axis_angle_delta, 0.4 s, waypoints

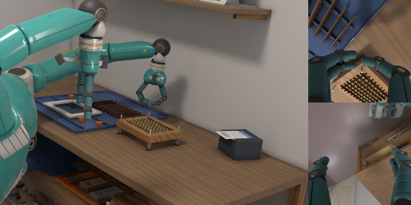R 292 -329 270, 0 0 -100, 0 100 0, 126, tips 0 -75 146, 12 74 147, -12 74 147. L 608 353 88, -8 3 -100, 94 -32 -8, 9, tips 0 13 129, 12 -13 130, -12 -13 130. Base. Camera 177 -1576 637, 22 94 -26, 97 -20 11

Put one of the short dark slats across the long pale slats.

left position: -4.1 4.2 -2.4; rotation: 0.07 0.09 -0.99 34.2; gripper: 0.9; thumb: 0.0 0.0 0.0; index: 0.0 0.0 0.0; middle: 0.0 0.0 0.0
base: 0.0 0.0 0.0
